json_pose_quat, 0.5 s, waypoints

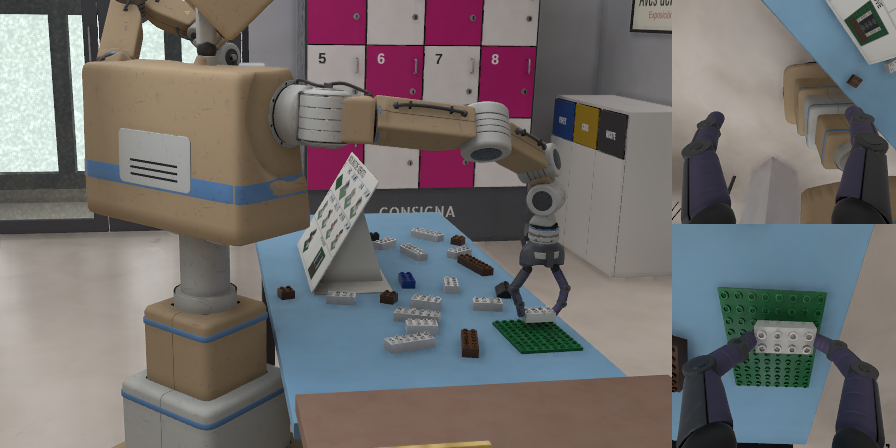R 433 -526 47, 0 0 -100, 73 -69 0, 56, tips 0 -36 146, 0 37 146. L 307 238 296, 0 0 -100, 0 -100 0, 126, tips 0 75 146, 0 -74 147. Base. Camera -1109 -1145 629, 78 58 -24, 60 -80 1
{"right": {"position": [0.433, -0.526, 0.047], "rotation": [0.000, 0.918, 0.397, 0.001], "gripper": 0.056, "thumb": [0.000, -0.036, 0.146], "index": [0.000, 0.037, 0.146]}, "left": {"position": [0.307, 0.238, 0.296], "rotation": [0.000, -1.000, 0.000, -0.001], "gripper": 0.126, "thumb": [0.000, 0.075, 0.146], "index": [0.000, -0.074, 0.147]}, "base": [0.000, 0.000, 0.000]}

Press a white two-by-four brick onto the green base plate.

{"right": {"position": [0.432, -0.527, 0.036], "rotation": [0.001, 0.918, 0.397, 0.003], "gripper": 0.042, "thumb": [0.000, -0.001, 0.133], "index": [0.000, -0.014, 0.123]}, "left": {"position": [0.307, 0.238, 0.297]}}
